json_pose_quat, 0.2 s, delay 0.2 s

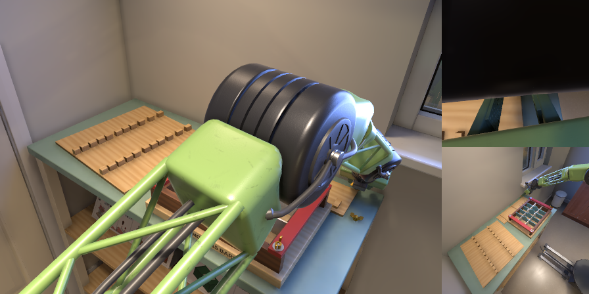R 1225 -271 34, 63 1 -77, -3 -100 -4, 38. Base. Camera 378 -250 632, 75 37 -55, 45 -89 3
{"arm": {"position": [1.225, -0.271, 0.034], "rotation": [0.011, -0.941, 0.022, -0.337], "gripper": 0.038}, "base": [0.000, 0.000, 0.000]}

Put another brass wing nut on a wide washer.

{"arm": {"position": [1.225, -0.267, 0.035], "rotation": [-0.014, -0.940, 0.041, -0.340]}}
